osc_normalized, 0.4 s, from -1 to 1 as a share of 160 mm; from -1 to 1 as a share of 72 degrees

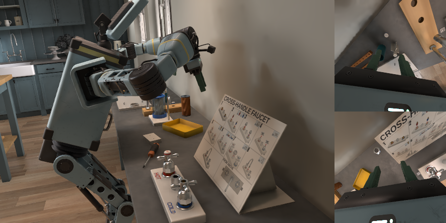R 466 -354 307, 29 -7 -96, -39 -92 -5, 56. L 553 492 221, -11 14 -98, -80 -60 0, 47. Base. Camera 58 -1475 570, 21 93 -29, 97 -24 -7

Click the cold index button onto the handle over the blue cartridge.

[0.000, 0.000, 0.000, 0.000, 0.000, 0.000, -0.02, 0.000, 0.000, 0.000, 0.000, 0.000, 0.000, 0.14, 0.028, 0.166, 0.000]
